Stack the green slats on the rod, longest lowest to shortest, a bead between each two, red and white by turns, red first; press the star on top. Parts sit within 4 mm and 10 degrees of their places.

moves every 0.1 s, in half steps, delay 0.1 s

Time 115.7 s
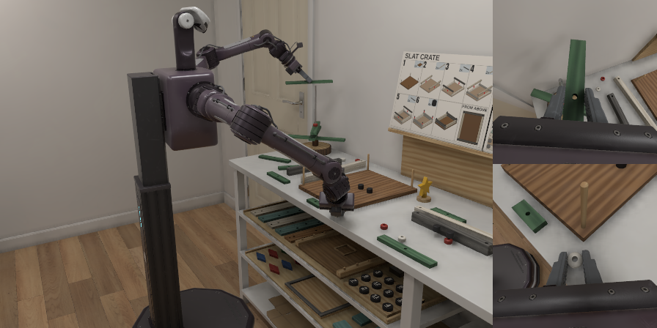C518 R570666613517571568597500476022e496570551 L573576802571571500500500400029e451543791

L514502512
L527506522
L536510530
L532508525
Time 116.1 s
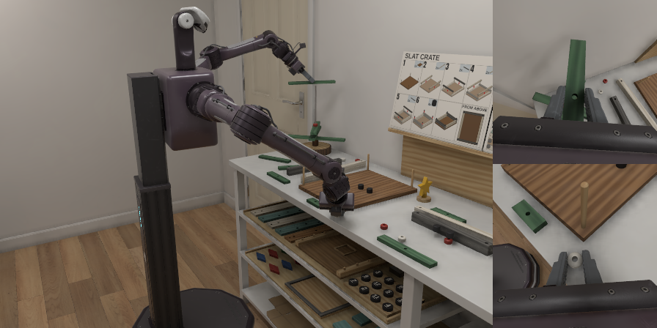C518 R570666613517571568597500476022e496570551 L578578806571571500500500400029e456543789

L521504516501498498500
L507506508
R496498500 L498510503
L495512502
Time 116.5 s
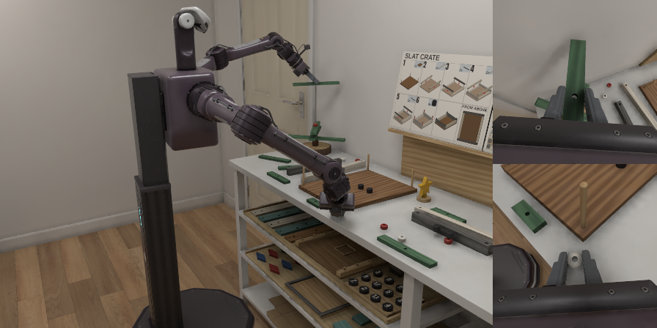C518 R570666613517571568597500476022e496570551 L583580809571571501501500400029e462544786

L496516502500500500500
L497526501
L497538501
L497542501
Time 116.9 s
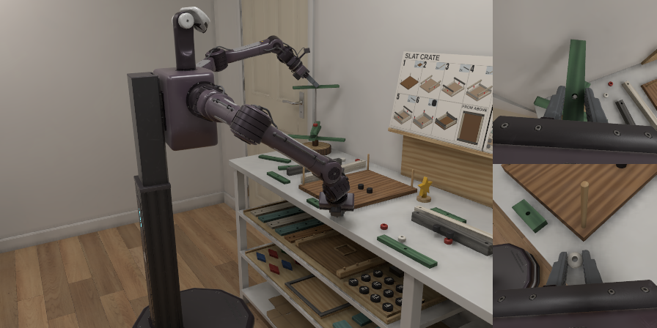C518 R570666613517571568597500476022e496570551 L582585809571571501501500400029e462545787

L497544501e500514504
L496568500
L497590501
L497602501
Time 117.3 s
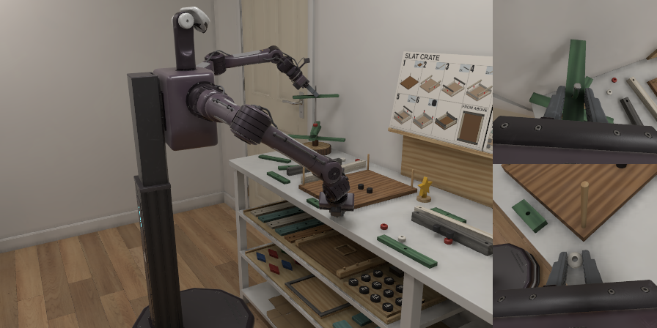C518 R570666613517571568597500476022e496570551 L582598809571571501501500400029e460550789

L497600501
L497594501
L497584501
L497558501
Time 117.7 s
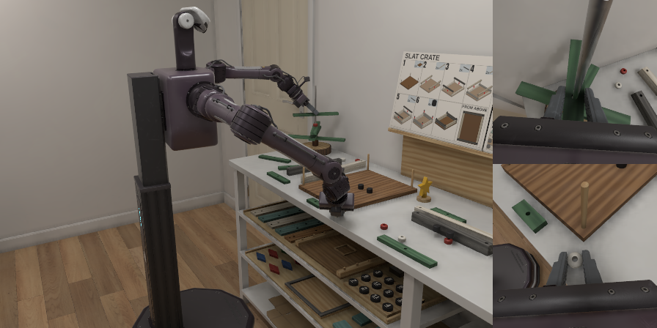C518 R570666613517571568597500476022e496570551 L582620809571571501501500400029e460560791

L497536501
L497518501
L497510501500500500515
L497506501
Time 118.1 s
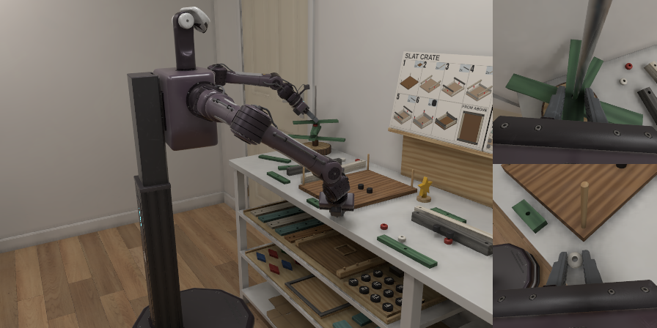C518 R570666613517571568597500476022e496570551 L582627809571571501501500400029e460564791

L497504501
hold
hold
hold
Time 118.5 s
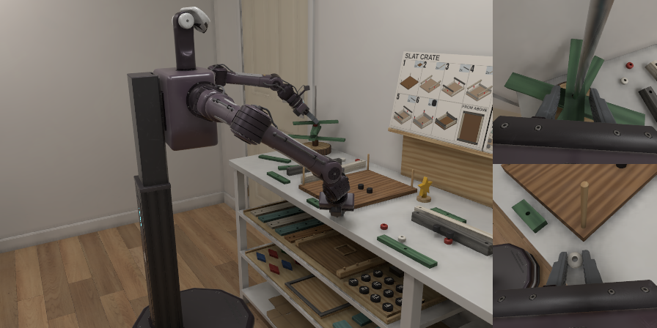C518 R570666613517571568597500476022e496570551 L582628810571571501501500400044e460564791

L497498498
hold
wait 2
R497484501 L486490501
R499466502 L472478500
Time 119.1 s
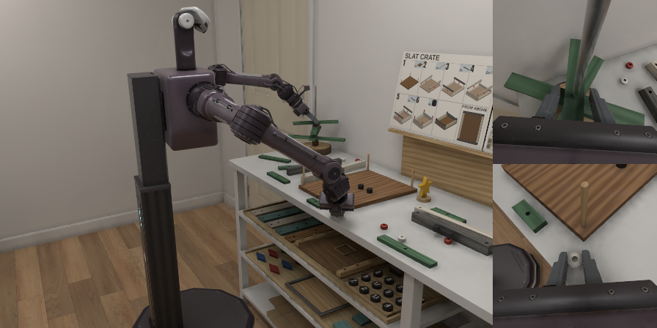C518 R570666613517571568597500476022e496570551 L582628809571571501501500400044e460564791

R499436502 L450462499
R498412508 L437452494
R500402521500502500500 L444458477500502500500
R506400533 L461478455500504500500
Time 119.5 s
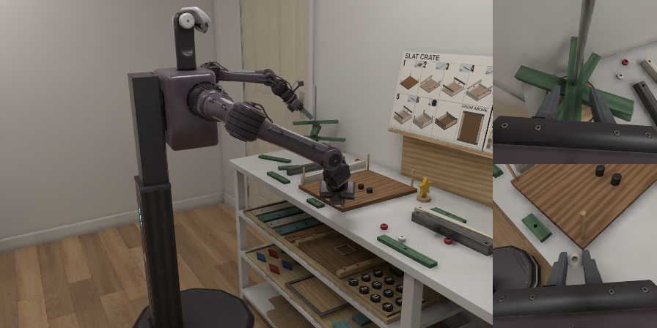C518 R570653614517571568597500476022e491567548 L573621809571571501501500400044e449561796

R513400542502502501500 L487502426500506500500
R513400546502504501500 L507520407500508500500e514500496
R513402546500504500500 L514528395499510502500
R511402545500504500500 L513526392500510500500
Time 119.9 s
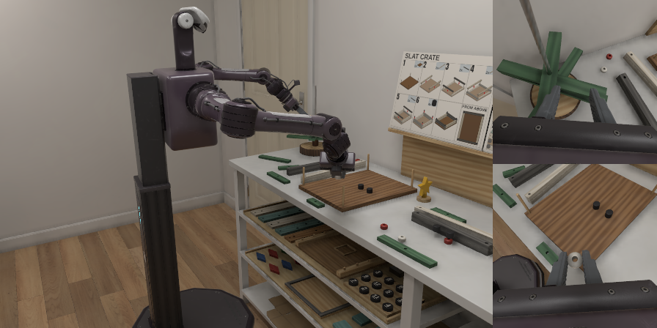C518 R572631622519571568596500473022e488565548 L569620794571571498497500400044e445561797

R510402552 L510526393500508500500
R511404557500504500500 L510526393500508500500
R514410565500504500500 L512526394500510500500
R517418572500504500500e559494529 L513528397500510500500e548506477
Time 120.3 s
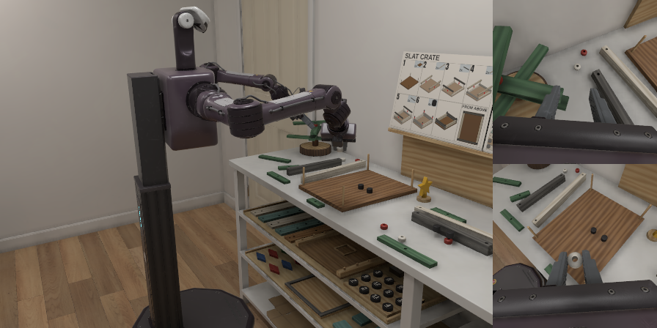C518 R575610633521571568596500470022e494565550 L573626770570571493490500400044e452563795

R520426578500504500500e566486537 L514528395498508499500e551504476
R522432584501504498500 L512528394498508499500
R521444592501504498500 L509530395500508500500
R521452597500504500500 L510528398500508500500
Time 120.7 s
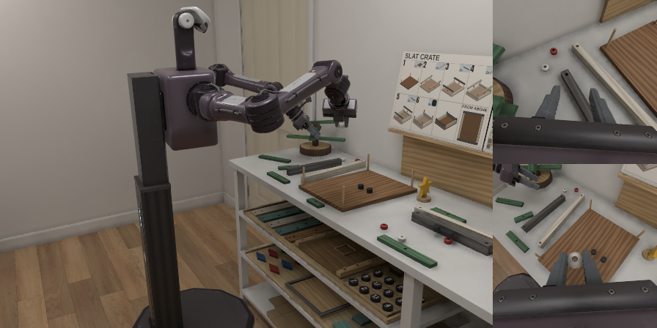C518 R580594650523571567595500468022e507563557 L576633747570571488484500401044e463564790

R523462601500504500500 L510536405500510500500
R524468603499504497500 L510540418500508500500
R523472605499504497500 L504534445500506500500
R521474604501506498500 L499522465
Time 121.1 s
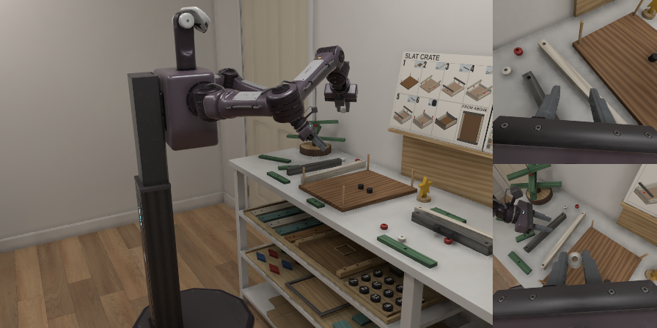C518 R586585672525571566594500465022e522559572 L579641726568571484477500403044e474569782

R521474604 L498508487
R522472602500504500500e541468594
R524472603500504500500 L497498501
R524474603501504498500
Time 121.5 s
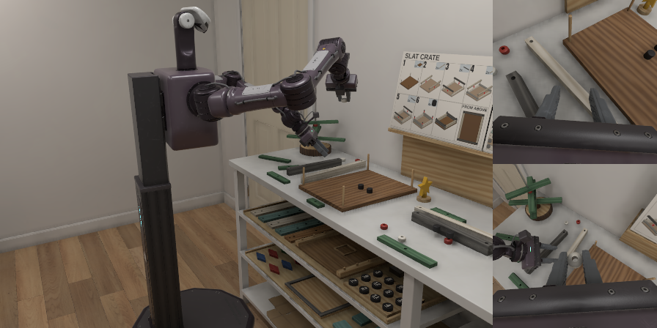C518 R591580695526571565593501462022e533553591 L580644721568571483476500403044e476571780

R523476598501504498500
R520478587501504498500
R513482562501504498500
R507488536
